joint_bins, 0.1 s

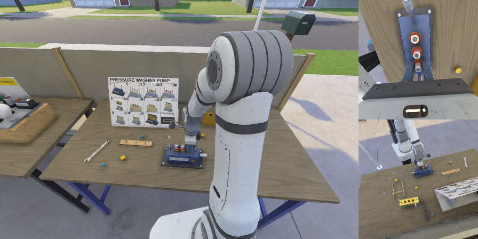R joints 0 15 132 0 33 -74, 435 1 102, 0 0 -100, 97 -26 0, 22. Torso joints 465. Base. Camera 6 135 702, 73 -13 -67, -18 -98 0

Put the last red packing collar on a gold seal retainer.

128 128 128 128 128 128 86 128 128 128 128
